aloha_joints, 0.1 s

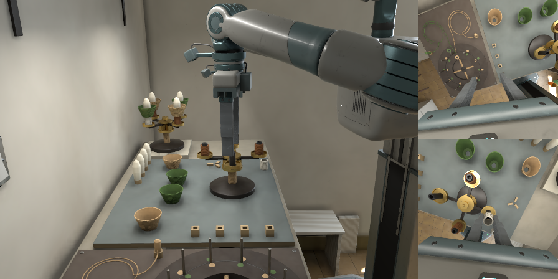R joints 106 34 -99 120 -78 83 -95, 499 -119 203, 0 0 -100, 0 -100 0, 28. L joints 103 49 -84 100 -78 104 -148, 594 299 295, 0 0 -100, -36 -93 0, 70. Torso joints 740. Base. Camera 760 1056 564, -15 -94 -31, -99 17 -3
[1.804, 0.850, -1.471, 1.744, -1.368, 1.810, -2.587, 0.54, 1.857, 0.587, -1.731, 2.096, -1.367, 1.456, -1.666, 0.22, 0.740, 0.000, 0.000, 0.000]

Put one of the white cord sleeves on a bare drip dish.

[1.804, 0.850, -1.471, 1.744, -1.368, 1.810, -2.587, 0.54, 1.817, 0.586, -1.755, 2.104, -1.420, 1.430, -1.657, 0.20, 0.740, 0.000, 0.000, 0.000]
